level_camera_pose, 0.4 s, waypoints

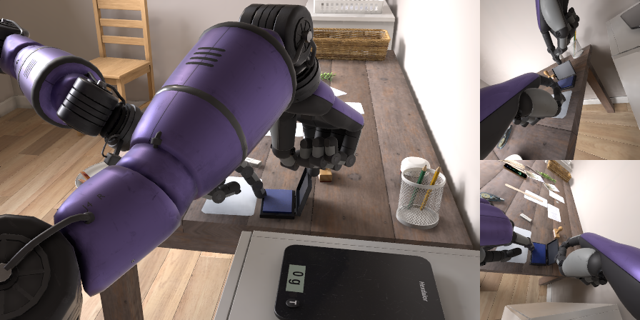R 103 451 820, -4 100 -7, 59 8 80, 0, tips 58 137 166, 51 192 212, 9 70 112, -17 66 102, -39 66 96. L -71 552 924, 22 97 9, -88 23 -41, 0, tips 57 -137 166, 50 -192 212, 10 -71 112, -17 -66 103, -38 -66 95. Camera 551, -1 43 90, 100 1 0
R526613455496600493559508580000t500500500i500500500m500500500r500500500l500500500 L482638481522597509412523459000t500500500i500500500m500500500r500500500l500500500

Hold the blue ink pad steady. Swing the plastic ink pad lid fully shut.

R514613456494599491558511581000l501501501 L482639481519598509411521459000i501504501
